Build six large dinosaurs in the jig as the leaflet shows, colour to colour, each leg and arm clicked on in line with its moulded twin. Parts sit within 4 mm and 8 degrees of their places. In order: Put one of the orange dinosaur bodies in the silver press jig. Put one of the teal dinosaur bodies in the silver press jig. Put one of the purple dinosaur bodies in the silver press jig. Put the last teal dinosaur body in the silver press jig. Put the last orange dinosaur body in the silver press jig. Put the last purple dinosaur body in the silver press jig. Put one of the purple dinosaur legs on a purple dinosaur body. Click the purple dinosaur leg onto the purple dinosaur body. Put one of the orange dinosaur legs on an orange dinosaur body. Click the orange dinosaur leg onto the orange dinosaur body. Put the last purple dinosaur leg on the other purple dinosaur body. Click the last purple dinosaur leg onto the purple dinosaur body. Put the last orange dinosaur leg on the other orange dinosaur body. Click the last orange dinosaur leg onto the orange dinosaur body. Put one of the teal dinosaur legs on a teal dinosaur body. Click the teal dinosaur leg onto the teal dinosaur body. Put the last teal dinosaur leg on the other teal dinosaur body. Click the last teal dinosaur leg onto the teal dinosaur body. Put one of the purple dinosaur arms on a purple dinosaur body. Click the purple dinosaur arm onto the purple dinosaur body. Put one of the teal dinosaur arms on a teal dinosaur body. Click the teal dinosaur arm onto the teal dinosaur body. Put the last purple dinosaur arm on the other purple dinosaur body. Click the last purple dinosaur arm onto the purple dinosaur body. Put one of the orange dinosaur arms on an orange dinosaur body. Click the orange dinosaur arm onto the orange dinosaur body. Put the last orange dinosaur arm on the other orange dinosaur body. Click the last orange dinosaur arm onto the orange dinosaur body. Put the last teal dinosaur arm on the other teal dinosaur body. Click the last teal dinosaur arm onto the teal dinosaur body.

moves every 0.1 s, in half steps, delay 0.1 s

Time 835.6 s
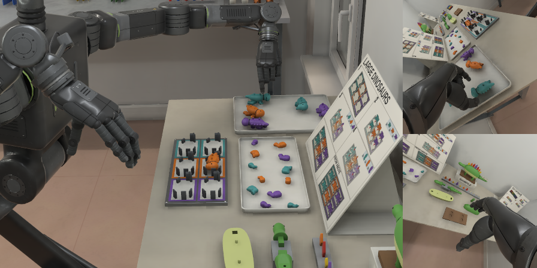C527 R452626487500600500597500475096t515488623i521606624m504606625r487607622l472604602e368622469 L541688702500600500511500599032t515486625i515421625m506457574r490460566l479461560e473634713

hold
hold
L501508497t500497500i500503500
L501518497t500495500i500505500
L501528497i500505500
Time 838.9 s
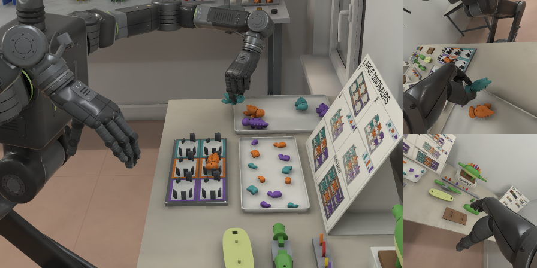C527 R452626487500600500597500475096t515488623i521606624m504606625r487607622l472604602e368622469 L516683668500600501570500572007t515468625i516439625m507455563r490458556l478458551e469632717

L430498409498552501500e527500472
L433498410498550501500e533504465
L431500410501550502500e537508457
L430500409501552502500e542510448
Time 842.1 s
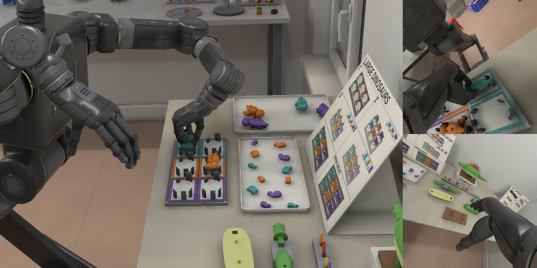C527 R452626487500600500597500475096t515488623i521606624m504606625r487607622l472604602e368622469 L483694623497600503600503498007t515469625i516439625m507455563r490458556l478458551e487641690

hold
hold
L499500503t501494498i501506498
Lt499500500i500501500
Lt500501500i500499500
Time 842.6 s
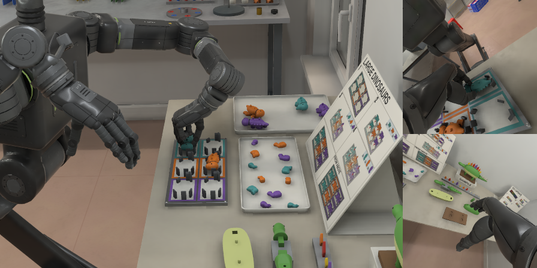C527 R452626487500600500597500475096t515488623i521606624m504606625r487607622l472604602e368622469 L483695623497600503600503498007t515469624i516438625m507455563r490458556l478458551e487641690

Lt500501500i500498500
L501498502t501502500i500498500
L501492502t501503500i500497500
L501476502t500508500i499492500m500500502r500500503l500501503
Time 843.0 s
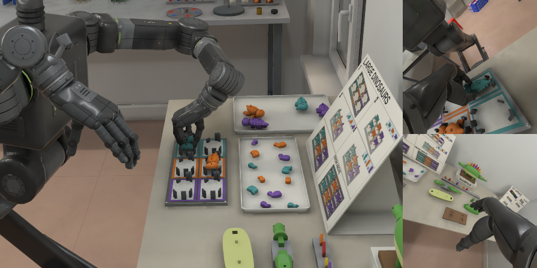C527 R452626487500600500597500475096t515488623i521606624m504606625r487607622l472604602e368622469 L483695623497600503600503498011t515471625i516436626m507455563r490458556l478458551e487641690

L502458504500498500500t500512500i500488500m500501507r500501504
L516450517500484500500t500512500i500487500m500502508r500503504l501502506
L538452531499468498500m499501507r500501505l500501503e486470542
L563468553499446498500m499500504l500500503e473474561
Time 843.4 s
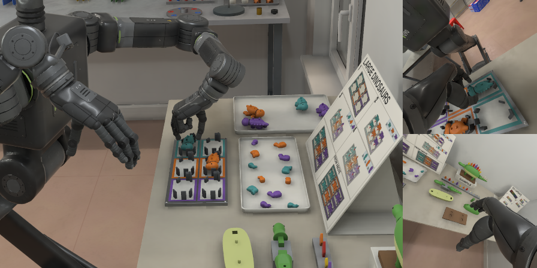C527 R451626487500600500597500475096t515488623i521606624m504606625r487607622l472604602e368622469 L485687625497600503600503505029t515484625i515423626m507457570r490460560l478460556e486637694

L581486567499432498500m500499503r500500504l500500502e463480569
L588498574499424498500
L588500572499424498500r500500502
L590500573498422496500l501501502
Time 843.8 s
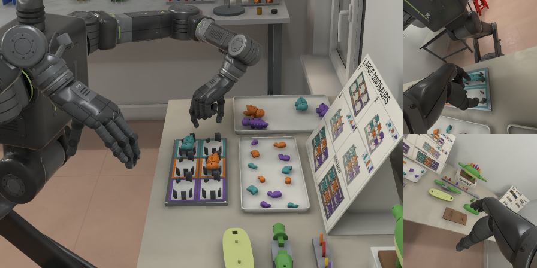C527 R452626487500600500597500475096t515488623i521606624m504606625r487607622l472604602e368622469 L501684638497600501586502550033t515486625i515420626m506456574r490460565l478460558e478634707

L589500572498422496500l501500501
L589498572500422496500l501500501
L583500568501428497500
L566510554501444497500l500501500e482494519
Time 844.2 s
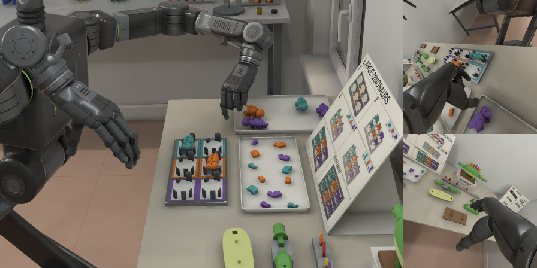C527 R452626487500600500597500475096t515488623i521606624m504606625r487607622l472604602e368622469 L519684652499600500547501588033t515486625i515420626m507456574r490459566l479460559e471634715

L542520534501462497500
L520518515501482497500
L506510504
L500502500
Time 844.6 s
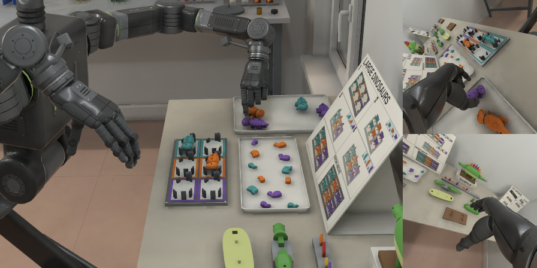C527 R452626487500600500597500475096t515488623i521606624m504606625r487607622l472604602e368622469 L527687659500600500525500597033t515486625i515420626m507456574r490459566l479461559e470633716

L499500498500500500500
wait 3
L498498501
L498500501t500497500i500503500
L500508500t500495500i500505500
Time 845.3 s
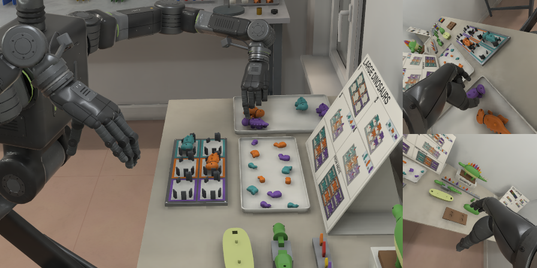C527 R452626487500600500597500475096t515488623i521606624m504606625r487607622l472604602e368622469 L527688659500600500525500597032t515486625i515421626m507456574r490459566l479461559e470634716

L499518498t500495500i500505500
L499526498t500495500i500505500
L499530498t500495500i500506500
L500526500t500495500i500506500
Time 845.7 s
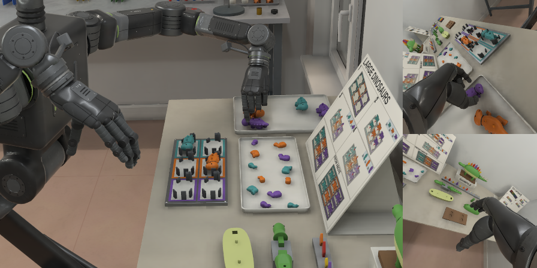C527 R452626487500600500597500475096t515488623i521606624m504606625r487607622l472604602e368622469 L527693658500600500525500597022t515479625i515428626m507456574r490459566l479461559e470635715

L498520501t500495500i500506500
L498514501t500495500i500506500
L500508500t500495500i500506500
L500502500t500494500i500506500
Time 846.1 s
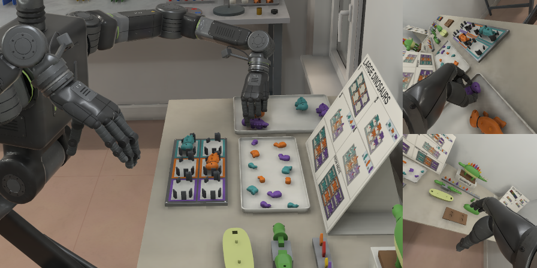C527 R452626487500600500597500475096t515488623i521606624m504606625r487607622l472604602e368622469 L527696658500600500525500597013t516473625i516435626m507456574r490459566l479461559e470637715

Lt499494500i500506500
Lt499495500i500507500
Lt500496499i501505499
Lt501492497i502508497m500500498r500500499l500499499
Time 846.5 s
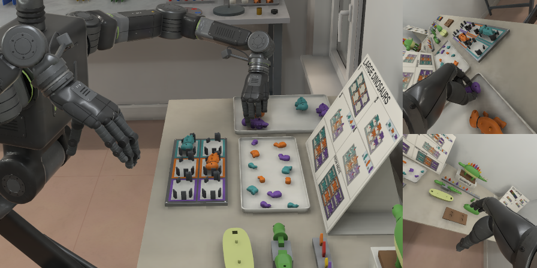C527 R451626487500600500597500475096t515488623i521606624m504606625r487607622l472604602e368622469 L527696658500600500525500597008t515470625i515439627m507456574r490459566l479461559e470637715

Lt501487496i502512495m500500497r500500497l501500497
Lm500500497l501500497
Lt502486496i502512496m500500497r500500497l501500497
L500496500m500500497r500500497l500500498
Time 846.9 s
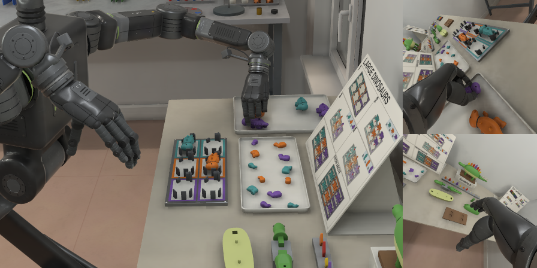C527 R452626487500600500597500475096t515488623i521606624m504606625r487607622l472604602e368622469 L527696658500600500525500597007t515470625i516440625m507456571r491460563l479461556e470637715

L500492500m500500497l500500498
L500480500t501487496i501512496m500500497r499500497l500500498
L499464498
L494442487500494500500m500500497r500499497l500499498
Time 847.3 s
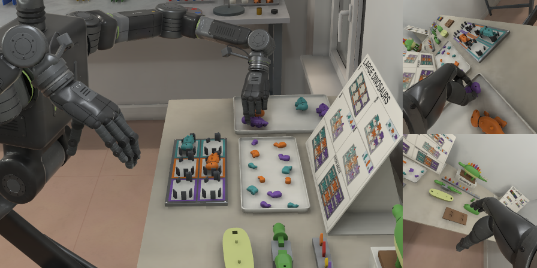C527 R452626487500600500597500475096t515488623i521606624m504606625r487607622l472604602e368622469 L527694658500600500525500597007t515469624i516440626m507456567r490460560l479461554e470636715

L489430470500484500500e491472513
L478450437500462500500m500500497r500499498e486474517
L469478407500444500500r500499499l500499499
L462496388500436500500
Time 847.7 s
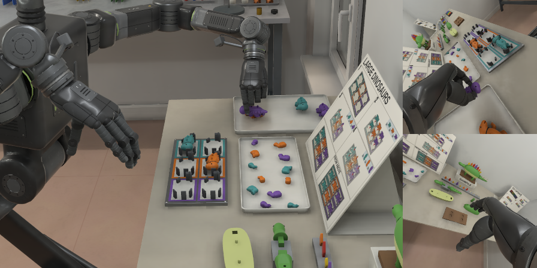C527 R452626487500600500597500475096t515488623i521606624m504606625r487607622l472604602e368622469 L524683647500600501502499600007t515469624i516440625m507456564r490459557l479460552e468631718

L462498386500436500500t502487496m500499499r499499499l500499499
L463500389499438498500
L464500396497440499500
L465498399497442499500
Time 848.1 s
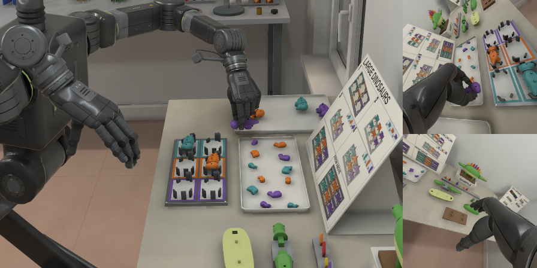C527 R451626487500600500597500475096t515488623i521606624m504606625r487607622l472604602e368622469 L516684624500600501460499592007t516469624i516440625m507455563r490458556l478459551e471631715

L465498399497440499500e551518438
L465498393500438500500
L466498390500436500500
L464496387499432498500
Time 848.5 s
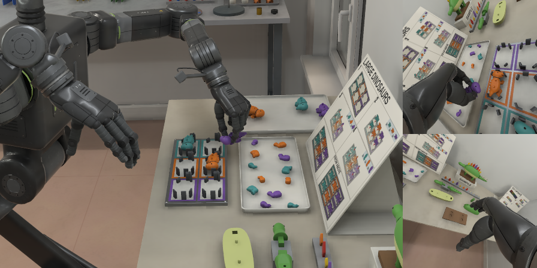C527 R451626487500600500597500475096t515488623i521606624m504606625r487607622l472604602e368622469 L510683606499600501430499571007t516469624i516440625m507455563r489458556l478459551e480633705

L464498387499432498500
L464498387499434498500e548512329
L462498388500434500500e531500317
L468504405500442500500e513500340
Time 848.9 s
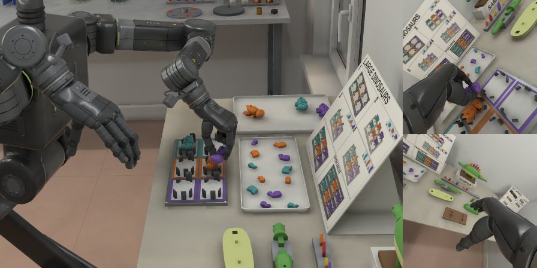C527 R452626487500600500597500475096t515488623i521606624m504606625r487607622l472604602e368622469 L502683580500600500404500527007t516469624i516440625m507455563r489458556l478459551e494637665

L475518435500458500500e499512386
L487522466499476498500
L495516489
L500506500500498500500
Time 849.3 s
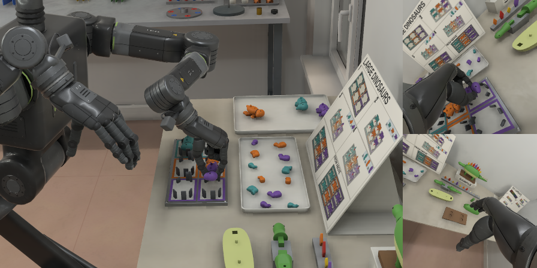C527 R452626487500600500597500475096t515488623i521606624m504606625r487607622l472604602e368622469 L499687570501600500400501507007t516469624i516440625m507455563r489458556l478459551e493639649

hold
hold
hold
L499498503
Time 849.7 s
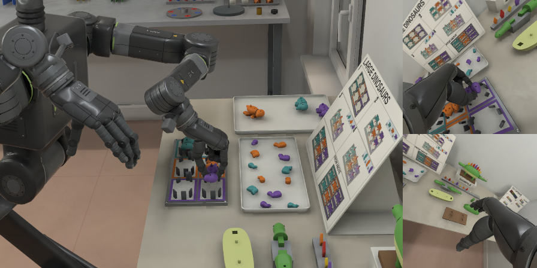C527 R452626487500600500597500475096t515488623i521606624m504606625r487607622l472604602e368622469 L499687570500600500400500507007t516469624i516440625m507455563r489458556l478459551e493640649

L499500503
L500506500503500501500
L500514496506500504500
L498520496
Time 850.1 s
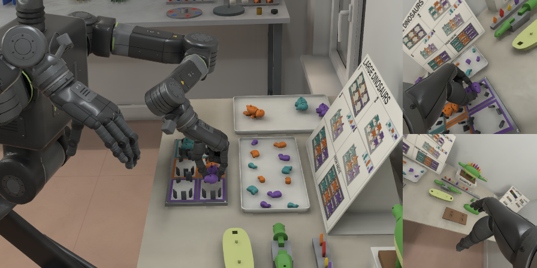C527 R452626487500600500597500475096t515488623i521606624m504606625r487607622l472604602e368622469 L499689570499600502400499507007t516469624i516440625m507455563r489458556l478459551e493640648

L500522500
L500520504
L500516504
L499512503
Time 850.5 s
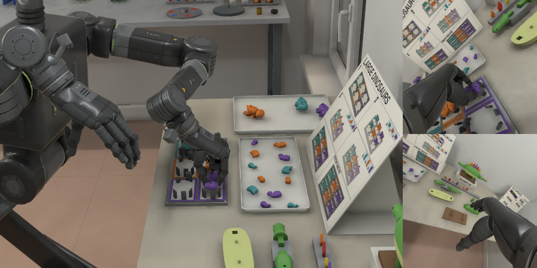C527 R452626487500600500597500475096t515488623i521606624m504606625r487607622l472604602e368622469 L499693570498600503400498507007t516469624i516440625m507455563r489458556l478459551e492643648

L499508503
L499504503
hold
hold
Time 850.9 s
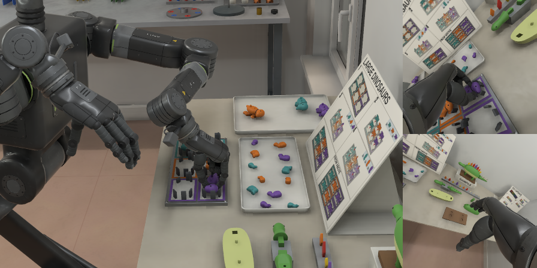C527 R452626487500600500597500475096t515488623i521606624m504606625r487607622l472604602e368622469 L499695570498600503400498507007t516469624i516440625m507455563r489458556l478459551e492643648

L499500503t501494498i501506498
Lt499500500i500501500
Lt500501500i500499500
Lt500501500i500498500
L499498503t500502500i500498500
L499492503t500503500i499497500
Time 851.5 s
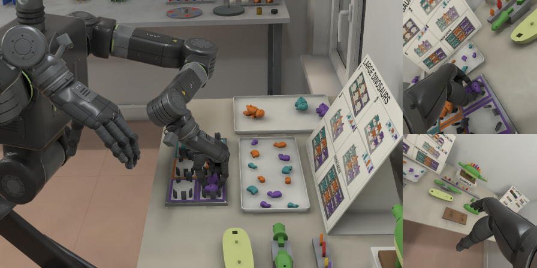C527 R452626487500600500597500475096t515488623i521606624m504606625r487607622l472604602e368622469 L499695570498600503400498507011t515472624i515438626m507455563r489458556l478459551e492643648

L501474502t500508500i499491500m500502503r500500503l500500502
L502454505t500512500i500486500m500501504r500501504l500501503
L513446525t500512500i500486500m499501508r501503504l501502506e508466523
L529452550t499507500r500501505e510466551
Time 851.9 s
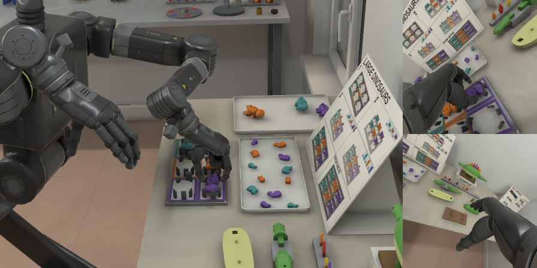C527 R452626487500600500597500475096t515488623i521606624m504606625r487607622l472604602e368622469 L500688571498600503400498507028t515483624i515424626m507456568r490459560l478460555e493640650

L549468579t500503500m500500506r500500504l500500503e506476581
L557488597500498500500r500499503l500500502e501488598
L563498605m500500502r500500502l500500502e492492609
L563500605r500500502e485492608
